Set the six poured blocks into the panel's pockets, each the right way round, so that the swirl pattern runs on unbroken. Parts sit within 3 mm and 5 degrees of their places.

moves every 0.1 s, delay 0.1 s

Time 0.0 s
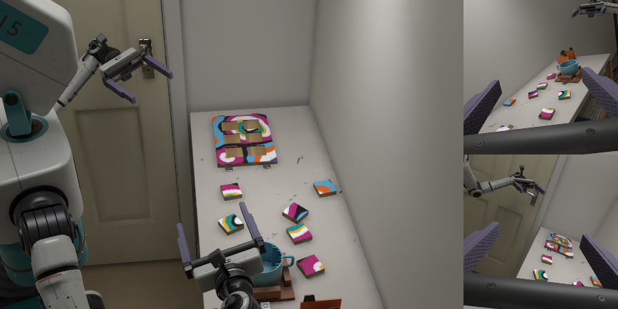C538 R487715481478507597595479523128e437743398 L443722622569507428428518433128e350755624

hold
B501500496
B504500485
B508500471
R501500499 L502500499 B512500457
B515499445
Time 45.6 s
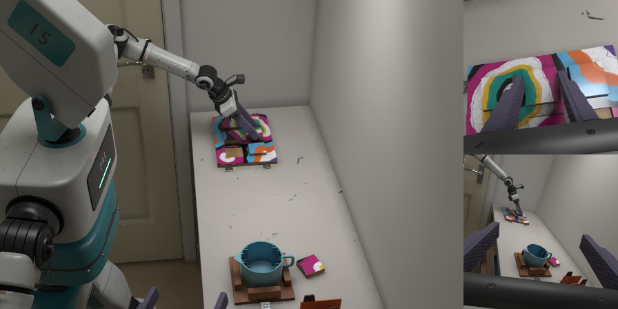C538 R478715430529507595594479473128e393743383 L520785651558581505509500400053e412699647

L500504500500500501510
L500502500500500500509
hold
hold
L500499500
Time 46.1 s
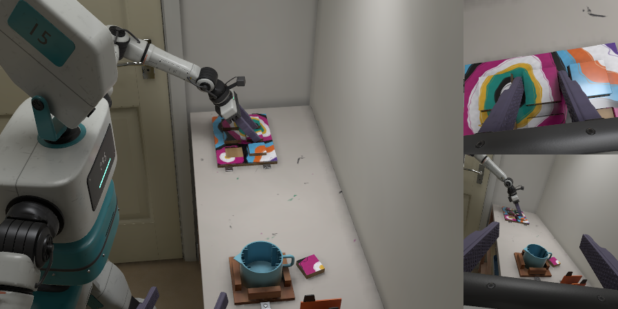C538 R478715430529507595594479473128e393743383 L520786651558581505509500400063e413700647

L500491500
L501482497500500500514
L504482483499499501500
L508487467499498503500
L511490455500497504500
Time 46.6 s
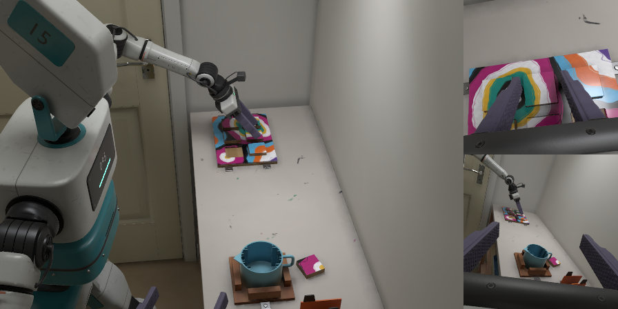C538 R478715430529507595594479473128e393743383 L520781648557582505509500400062e411699647

L512492450500496504500
L512494448499496504500
L512496448499496504500
L512497448499496504500
L512498448499497504500e540518488
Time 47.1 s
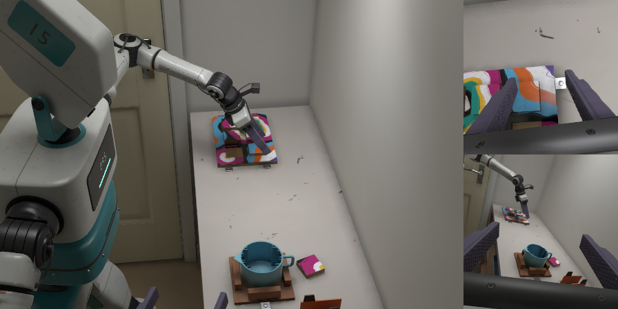C538 R478715430529507595594479473128e393743383 L526777621551586508516500401076e424707646

L512499448499497504500e543515484
L512499448499496504500e545514480
L512500448499496504500
L512501448499497504500
L512501448499497504500
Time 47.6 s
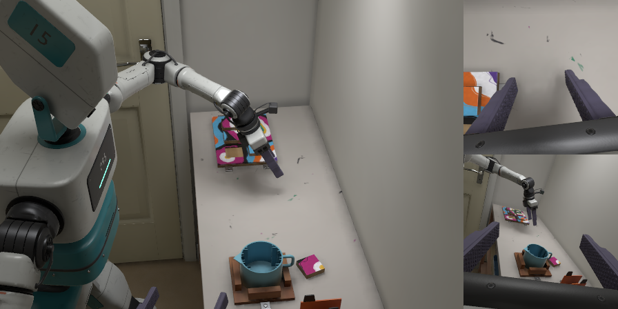C538 R478716430529507595594479473128e393743383 L532776593543590510523500403076e447715636

L512501448499496504500
L512501448499496504500
L512502447499497504500
L512503448498497504500
L512503448498496504500
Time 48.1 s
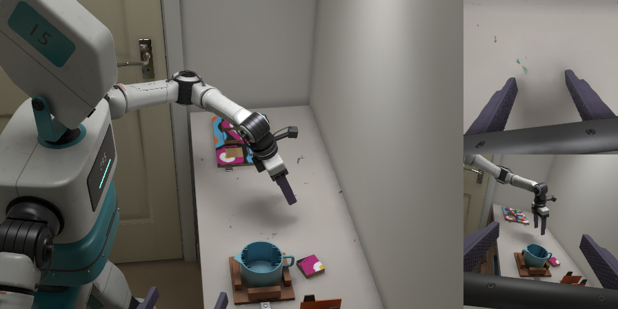C538 R478715430529507595594479473128e393743383 L538777564535593511530501404076e469721615

L512504448498496504500
L512504447499497503500
L512505447499497503500
L512506448498497503500
L512508448498496503500
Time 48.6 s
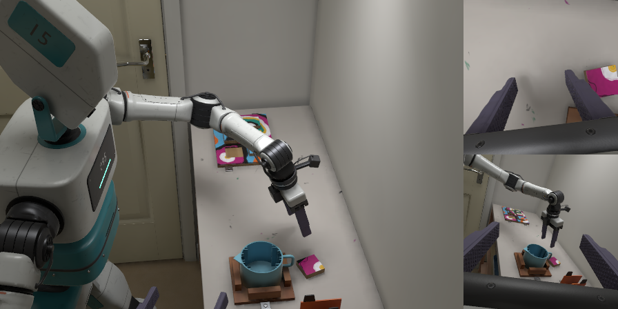C538 R478715430529507595594479473128e393743383 L545779536527596511536501407076e482722588

L512509450498496503500
L510509459498498502500
L507508472498499501500
L504505486
hold
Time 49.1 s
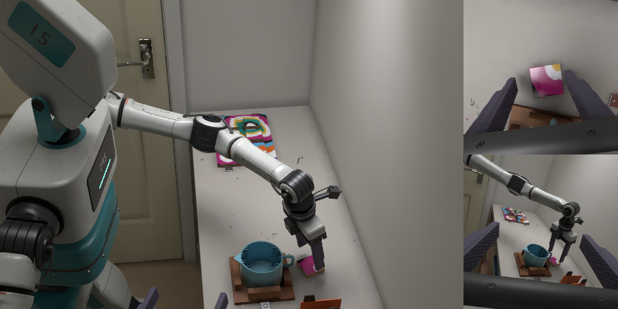C538 R478716430529507595594479473128e393743383 L549784512520597510542501409076e484720560

hold
hold
hold
L500506500
L500512499
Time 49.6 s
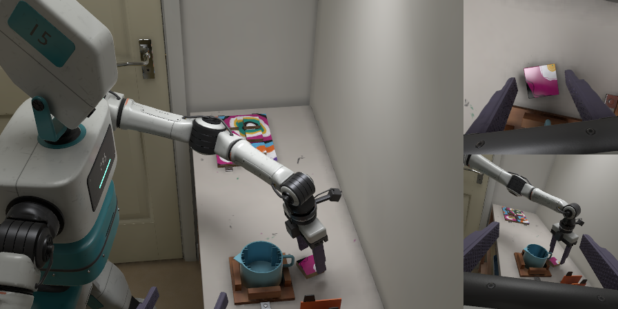C538 R478715430529507595594479473128e393743383 L550784511521597509542500409076e484720559

L499513499
L499511500500500500488
L500507501
L501504501
L500502500
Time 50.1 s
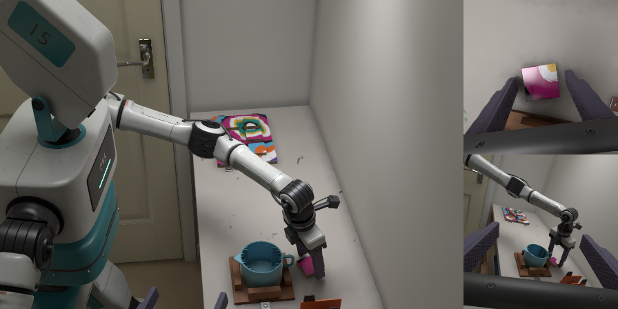C538 R478715430529507595594479473128e393743383 L550790511521597509542500409076e483722558

hold
L500500500500500500460
L500500500500500500460
L500500500500500500490
L500500500500500500490
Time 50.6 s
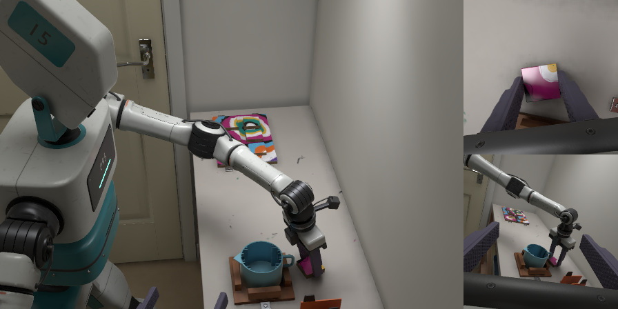C538 R478715430529507595594479473128e393743383 L550790511521597509542500409053e483722558

L500499502500501500490
L499491511500505500500
L497484522500509500500
L495480534500514501500
L493481542500517501500
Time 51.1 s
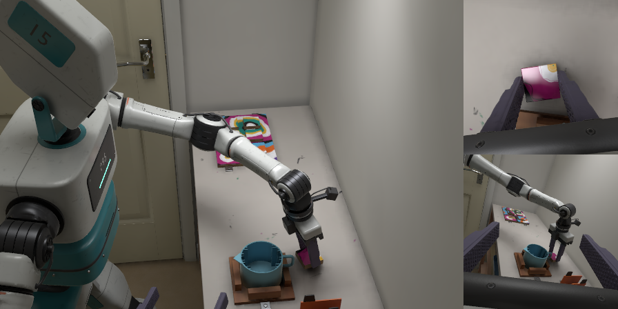C538 R478715430529507595594479473128e393743383 L549786518522597507532500405053e484722566

L492484545500519501500
L491487545500519501500
L490490544500519501500
L489492544500519501500
L488494543500519500500
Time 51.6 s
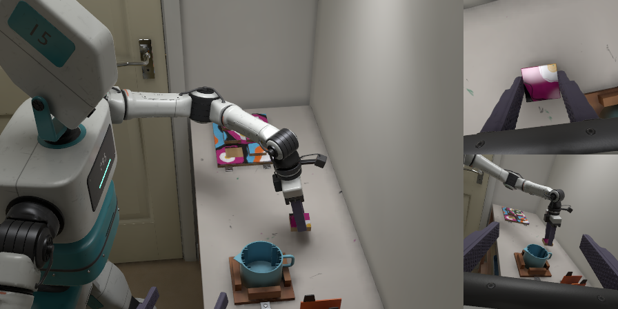C538 R478715430529507595594479473128e393743383 L544778542523597499497500400053e480721595

L487494543500519500500
L486495543500519501500
L485496542500520501500
L484497542500520500500
L484498542500519500500
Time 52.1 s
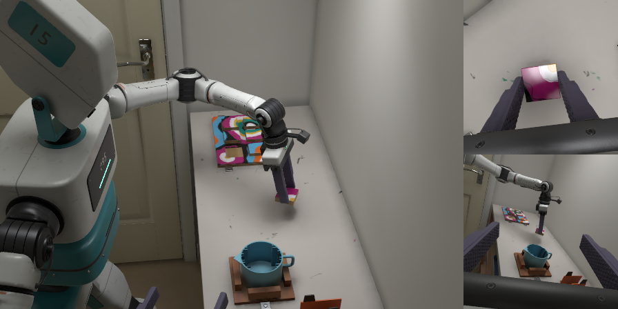C538 R478715430529507595594479473128e393743383 L537775565521597491461500408053e467719618

L483499541501519501500
L482500541501519501500
L480500540500519500500
L480500540500520500500
L479502540500520501500
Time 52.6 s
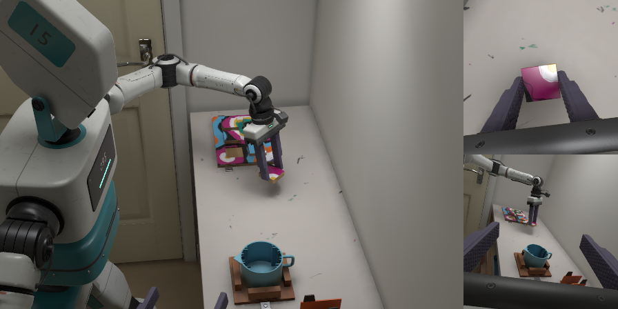C538 R478715430529507595594479473128e393743383 L527775588517597484431500427053e452716633

L478503540500519501500
L477504540500519500500
L476504539500520500500
L475505538500520501500
L475507538501519501500
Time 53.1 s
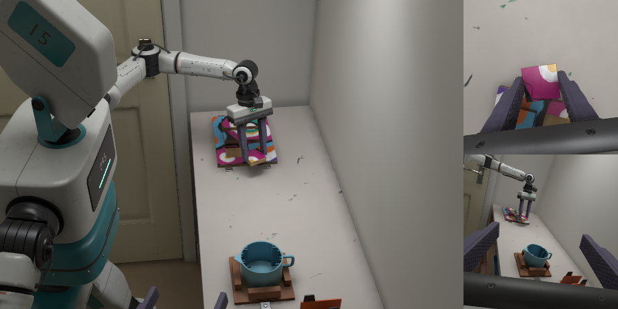C538 R478715430529507595594479473128e393743383 L515776610510597479410500457053e437712641

L473510538501519500500
L473511537500519500500
L478512529500516500500
L484511521500511500500
L491507511500506500500
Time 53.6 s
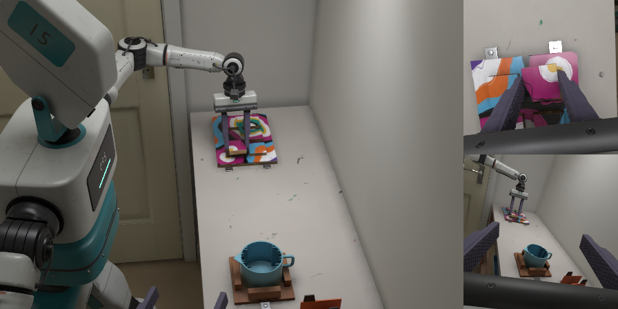C538 R478715430529507595594479473128e393743383 L503782628503597477401500488053e426708645

hold
hold
hold
hold
L500505500
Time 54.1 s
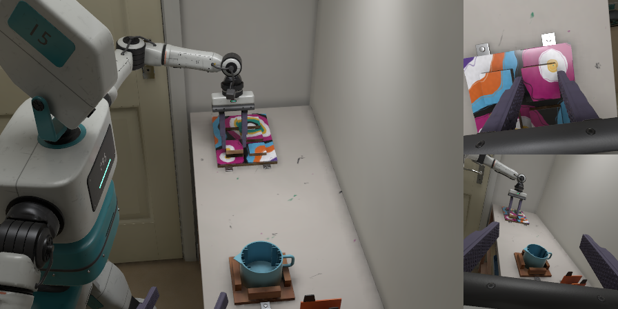C538 R478715430529507595594479473128e393743383 L501783630502597477400500492053e425707645

L500509500
L500509499
L500506499
L500505500
L501504500500500500510
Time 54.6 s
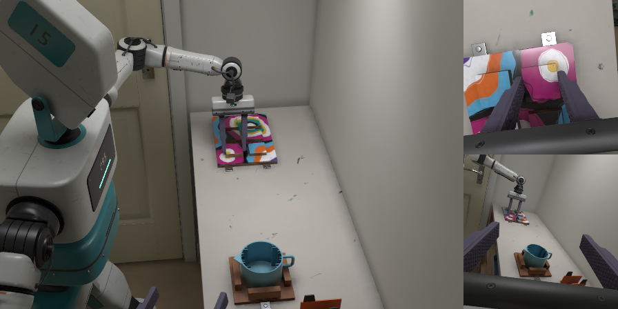C538 R478715430529507595594479473128e393743383 L501787630502597477400500491053e426708645

L501503500500500500509
hold
hold
hold
hold
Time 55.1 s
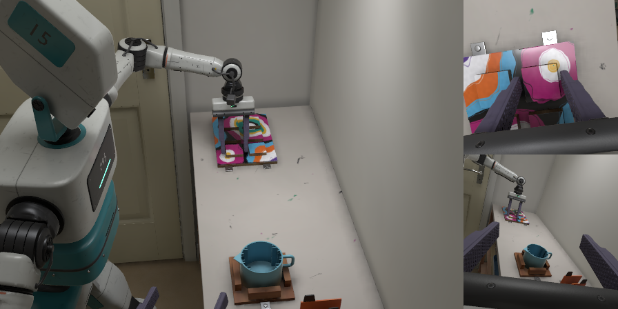C538 R478715430529507595594479473128e393743383 L501788630502597477400500491062e426708645

L500498500
L500490500
L499480499500499500538
L494470496500495500500
L488465492500490500500
L484464489500485500500
